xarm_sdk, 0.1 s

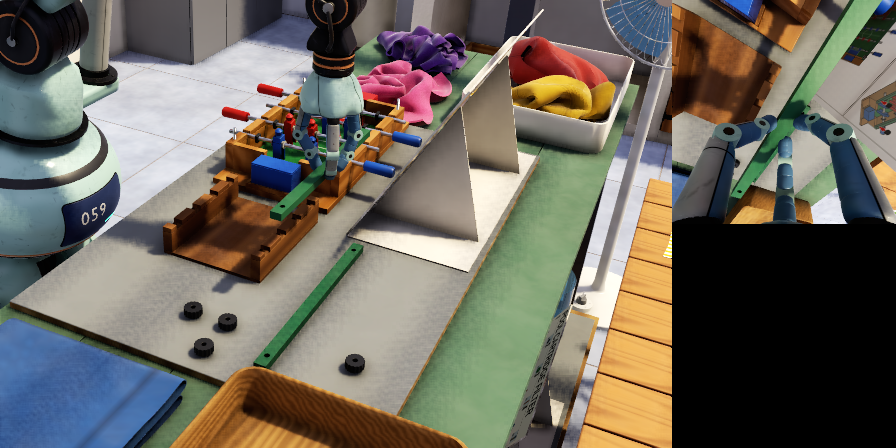R 442 66 153, 1 0 -100, 100 0 1, 22, tips 0 -18 147, 17 11 148, -16 11 147. Base. Camera 885 -962 726, -32 79 -52, 91 41 6
arm.set_servo_cartesian([442.2, 66.1, 153.3, 179.5, 0.2, 89.9])
arm.set_gripper_position(132)
arm.move_thumb(0.0, -17.6, 147.4)
arm.move_index(16.7, 10.9, 148.0)
arm.move_middle(-16.0, 11.1, 147.5)
base.move(0.0, 0.0, 0.0)

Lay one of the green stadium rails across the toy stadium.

arm.set_servo_cartesian([432.0, 131.8, 153.5, 179.6, -0.4, 90.1])
arm.set_gripper_position(43)
arm.move_thumb(0.0, -2.3, 140.0)
arm.move_index(11.8, -0.2, 144.2)
arm.move_middle(-11.0, -0.1, 143.6)
base.move(-0.1, 0.0, 0.0)
